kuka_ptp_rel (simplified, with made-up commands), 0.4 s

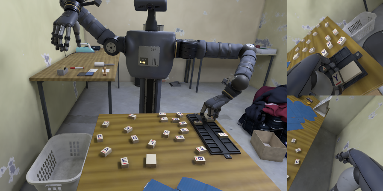R joints -7 132 30 113 111 -60 43, 477 -274 367, 0 0 -100, 100 0 0, 96, tips 15 -12 123, 21 106 124, 4 106 125, -13 107 122, -28 104 102. L joints 82 95 -103 119 118 -53 -71, 340 342 27, 0 0 -100, -20 98 0, 31, tips 16 -22 124, 24 -69 125, 7 -68 124, -10 -42 58, -21 -41 52. Torso joints 647. Base. Camera 1180 111 465, -92 -12 -38, -14 99 3

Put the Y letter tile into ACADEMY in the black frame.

R: PTP_REL {A1 0.06, A2 -0.06, A3 -0.02, A4 0.04, A5 -0.01, A6 -0.03, A7 -0.01}
L: PTP_REL {A1 0.12, A2 0.06, A3 0.22, A4 0.06, A5 0.02, A6 -0.27, A7 0.18}
L: GRIP(33.3)
L: SET_thumb({thumb_x -0.3, thumb_y 11.4, thumb_z 1.9})
L: SET_index({index_x 0.1, index_y -5.2, index_z 0.6})
L: SET_middle({middle_x 0.3, middle_y -6.0, middle_z 1.0})
